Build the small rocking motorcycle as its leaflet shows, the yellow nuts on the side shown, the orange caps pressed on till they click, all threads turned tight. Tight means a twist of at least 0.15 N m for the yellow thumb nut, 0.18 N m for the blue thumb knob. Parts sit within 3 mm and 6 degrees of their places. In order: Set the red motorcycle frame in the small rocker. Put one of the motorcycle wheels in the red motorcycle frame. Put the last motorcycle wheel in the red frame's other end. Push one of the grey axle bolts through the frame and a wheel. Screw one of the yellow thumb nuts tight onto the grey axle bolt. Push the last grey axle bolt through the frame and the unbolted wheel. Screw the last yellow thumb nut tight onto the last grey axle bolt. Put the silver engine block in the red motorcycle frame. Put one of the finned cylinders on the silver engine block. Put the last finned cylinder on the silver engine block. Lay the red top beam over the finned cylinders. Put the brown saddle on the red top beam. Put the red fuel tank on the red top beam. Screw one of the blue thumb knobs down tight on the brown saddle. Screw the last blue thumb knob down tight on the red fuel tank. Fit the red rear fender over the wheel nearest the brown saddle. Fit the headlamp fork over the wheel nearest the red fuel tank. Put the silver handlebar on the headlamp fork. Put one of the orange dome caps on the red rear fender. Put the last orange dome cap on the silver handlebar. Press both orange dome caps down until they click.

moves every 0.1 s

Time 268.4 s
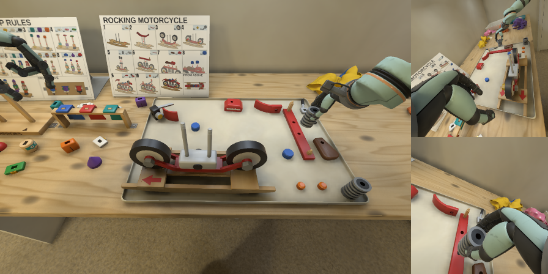C549 R578582346477597512544499590031t513516604i518560605m503559606e617516259 L427541314524594475429500430023t513485604i512437605m506464562e374523245 E500531

R453476478499505500500t501515497e484483510
R453476477499504500500e480479511
R452476477499504500500
R452476477499505500500i500491498
R452477478500505500500
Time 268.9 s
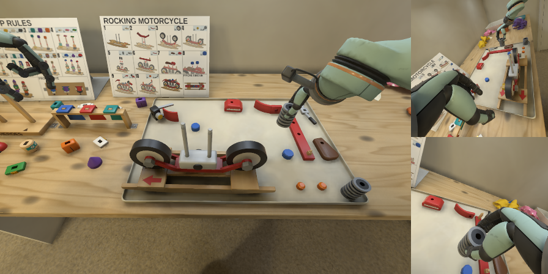C549 R552569334478597514553500585031t513516604i518560605m503559605e607506264 L427541314524594475429500430023t513485604i512437605m506464562e374523245 E500531

R452477478500505500500
R453476478499505500500
R454476478499504500500
R454476477500504500500
R454476478500504500500
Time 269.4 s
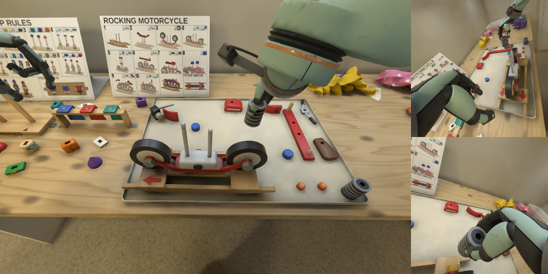C549 R526557322480597516560499580031t513516604i518560605m503559605e588494269 L427541314524594475429500430023t513485604i512437605m506464562e374523245 E500531

R455477479499504500500
R458481480499504500500
R465486482500504500500
R476494488
R487502493500501501500
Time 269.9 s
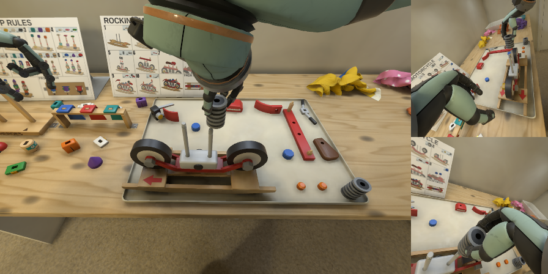C549 R505549313482597517566499575031t513516604i518560605m503559605e568487270 L427541314524594475429500430023t513485604i512437605m506464562e375523245 E500531

R495504496
R500504498
hold
hold
hold
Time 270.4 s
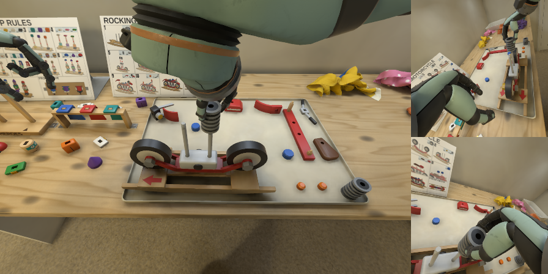C549 R504551312481597517566500575031t513516604i518560605m503559605e566487271 L427541314524594475429500430023t513485604i512437605m506464562e375523245 E500531

hold
hold
R503499500
hold
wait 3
R500500498
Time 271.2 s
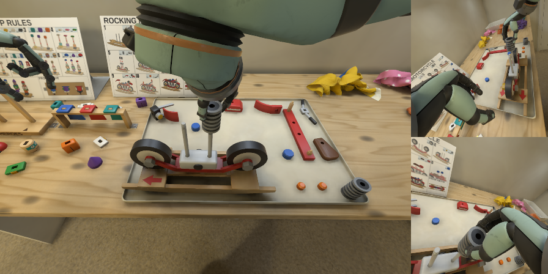C549 R504551312481597516566500575031t513516604i518560605m503559605e566488271 L427541314524594475429500430023t513485604i512437605m506464562e375523245 E500531

R500502498500500499500
R501503499
R501503499
R501503499
R501503499
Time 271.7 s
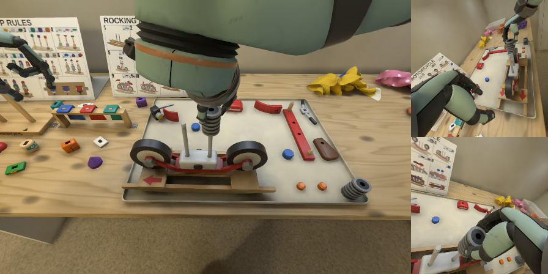C549 R504553312482597516566499575031t513516604i518560605m503559605e565488272 L427541314524594475429500430023t513485604i512437605m506464562e375523245 E500531

R501502499
R501501499
hold
hold
hold
R501501498
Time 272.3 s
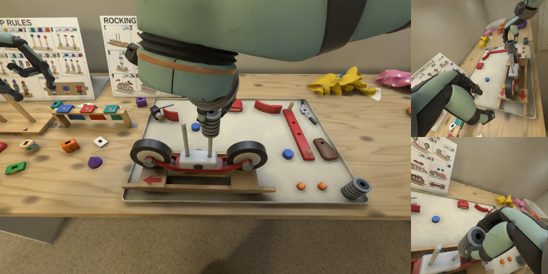C549 R504554312482597516566499575031t513516604i518560605m503559605e565489272 L427541314524594475429500430023t513485604i512437605m506464562e375523245 E500531

R501504498
R502510499499500500500
R502516499
R501522499500500501500
R501525499
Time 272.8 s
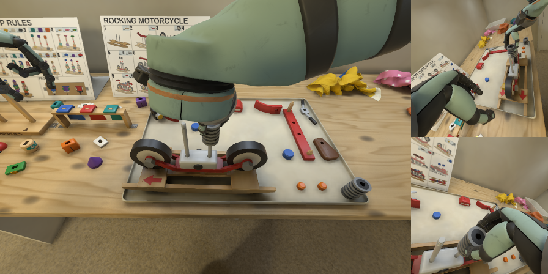C549 R504562312482597516566500575031t513516604i518560605m503559605e564492276 L427541314524594475429500430023t513485604i512437605m506464562e375523245 E500531

R501526499
R501525498
R501521498
R501516499t500515497
R501510499
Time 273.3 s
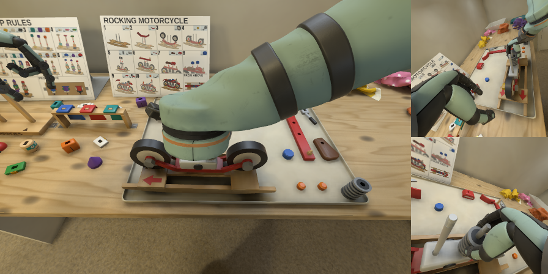C549 R504576312482597516566500575031t513516604i518560605m503559605e561498281 L427541314524594475429500430023t513485604i512437605m506464562e375523245 E500531

R501504499
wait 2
Rt500511498i499493498m501496499
Rt500504500i500498500m500499500
Rt500499500i500501500m500501500
Rt500499500i500501500m500501500
Rt500498500i500502500m500502500
Rt500498500i500502500m500502500
Rt500495500i500506500m500507500
Rt500490500i500511500m500512500
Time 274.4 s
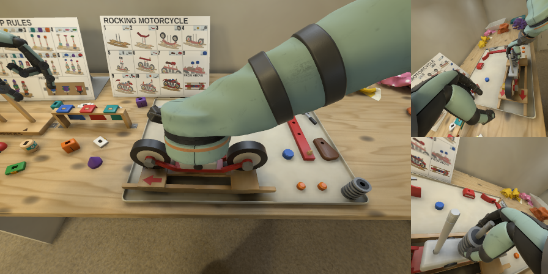C549 R504577312482597516566500575039t513512605i518564605m503563606e561499281 L427541314524594475429500430023t513485604i512437605m506464562e375523245 E500531

Rt500492500i500510500
Rt500495500
Rt500499500
hold
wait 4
R501497499
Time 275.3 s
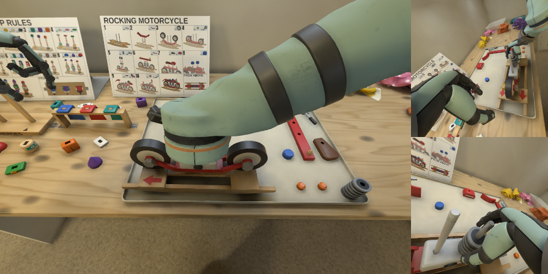C549 R504577312482597516566500575056t512505605i518573605m503574606e561499281 L427541314524594475429500430023t513485604i512437605m506464562e375523245 E500531

R501491499
R501485499
R503479498
R506476498499501499500
R516481497497504498500
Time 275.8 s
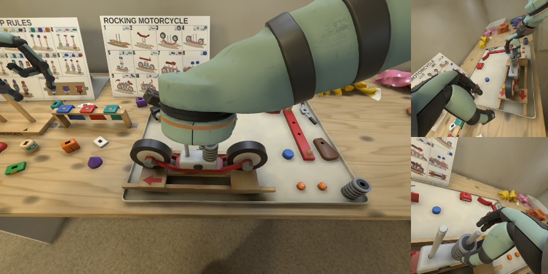C549 R506568312483597515567501574056t513505605i518573605m503574606e564495278 L427541314524594475429500430023t513485604i512437605m506464562e375523245 E500531

R529488495495507497500
R542496493492509496500
R551503492490511495500
R556506492489512494500
R557507492489512494500
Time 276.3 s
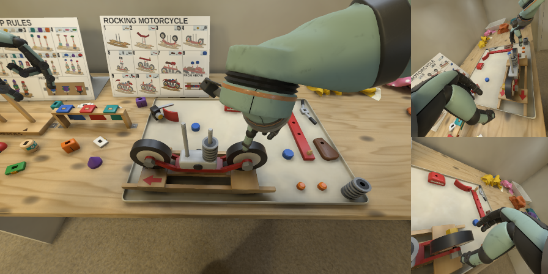C549 R528568308491600502579506561056t513505605i518573605m503574606e579493273 L427541314524594475429500430023t513485604i512437605m506464562e375523245 E500531

R557507491489513493500
R557507491489513493500
R557507491489513493500
R557508491489513493500e527511491
R557509492489512494500e530517492
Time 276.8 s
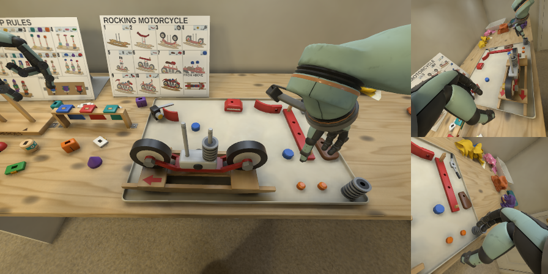C549 R563573303501598480593507537056t513505605i518573605m503574606e596496266 L427541314524594475429500430023t513485604i512437605m506464562e375523245 E500531

R557511492489512494500e528518492
R555515492490512493500e524520495
R552520492490511493500e520521498
R547523493491510494500e517522500
R540524493493509495500
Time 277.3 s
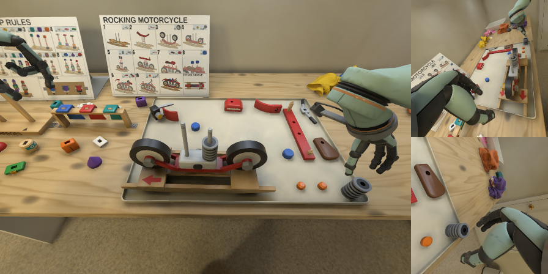C549 R590583298504592462599502516056t513505605i518573605m503574606e610507262 L427540314524594475429500430023t513485604i512437605m506464562e374523245 E500531

R529519495495506496500
R518511497497503497500
R509504498e503507502
hold
R500499499500500500500
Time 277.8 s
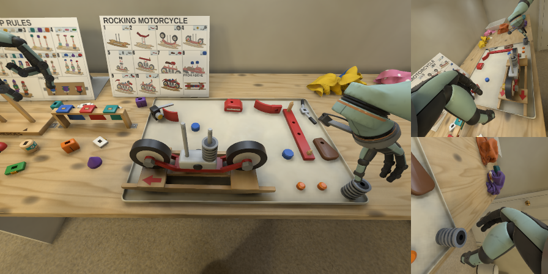C549 R597588297505591458599500511056t513505605i518573605m503574606e613511262 L427541314524594475429500430023t513485604i512437605m506464562e374523245 E500531

R500499499
hold
R501503499
R501509499
R500514500
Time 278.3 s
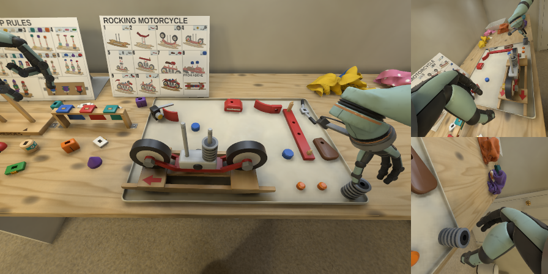C549 R597591297505590458599500511056t513505605i518573605m503574606e613513263 L427541314524594475429500430023t513485604i512437605m506464562e374523245 E500531

R500517501
R500516500
R500514499
R500509499
R501505499
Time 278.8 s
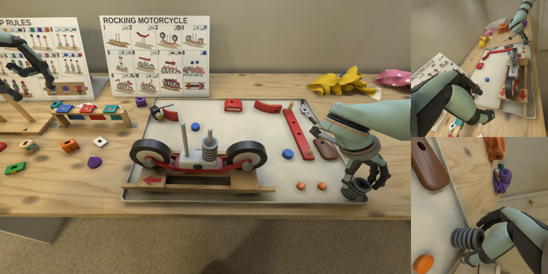C549 R597599298505590458599500511056t513505605i518573605m503574606e612517266 L427541314524594475429500430023t513485604i512437605m506464562e374523244 E500531

hold
hold
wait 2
R500499499500499500500
R499499499
hold
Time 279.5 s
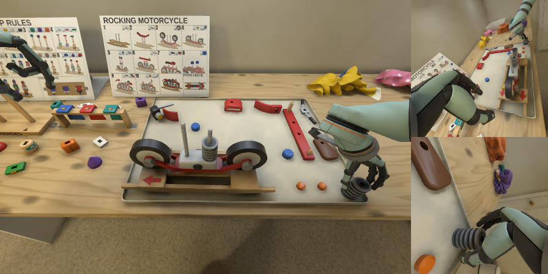C549 R597600298505590458599500512056t513505605i518573605m503574606e612517267 L427541314524594475429500430023t513485604i512437605m506464562e374523245 E500531

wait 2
Rt500504500i500496500m500495500
hold
Rt500504500i500495500m500495500
Rt500504500i500495500m500494500
Rt500504500i500495500m500494500
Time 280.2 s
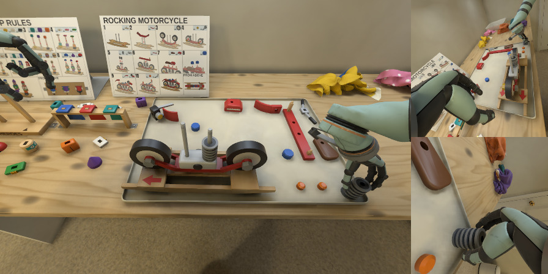C549 R597600298505590458599500512046t513509605i518568605m503568606e612517267 L427541314524594475429500430023t513485604i512437605m506464562e374523245 E500531

Rt500504500i500495500m500494500
Rt500504500i500495500m500494500
Rt500504500i500495500m500494500
Rt500504500i500494500m500494499
Rt500501500i500494500m500498499
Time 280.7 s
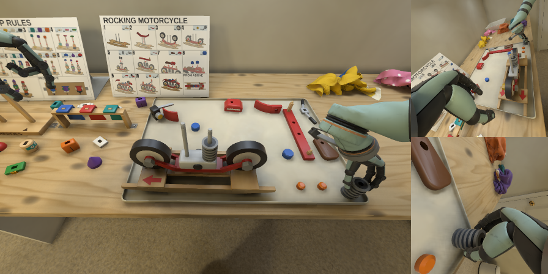C549 R597600298505590458599500512034t513514605i518561606m503559606e612517267 L427541314524594475429500430023t513485604i512437605m506464562e374523245 E500531

Rt500502499i500498499m500498499
Rt500509499i499496499m501497499
Rt501514498i499494499m501496499
Rt501511498i499495499
Ri500494499m500495499
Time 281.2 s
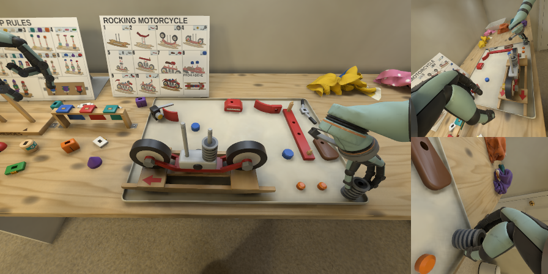C549 R597600298505590458599500512032t513515605i518560606m504559605e612517267 L427541314524594475429500430023t513485604i512437605m506464562e374523245 E500531

hold
Rt500510499
hold
hold
R500495499
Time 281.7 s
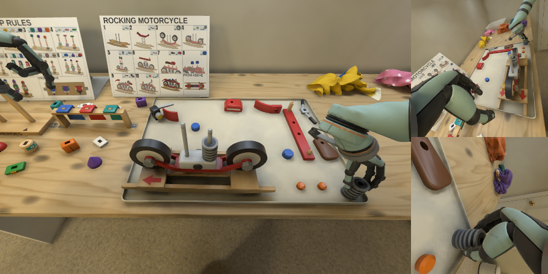C549 R597600298505590458599500512032t513514605i518560606m503558606e612517267 L427541314524594475429500430023t513485604i512437605m506464562e374523245 E500531

R500490499
R500481499
R500471499
R499461499500499500500
R494455499500497500500t500513498i499493498
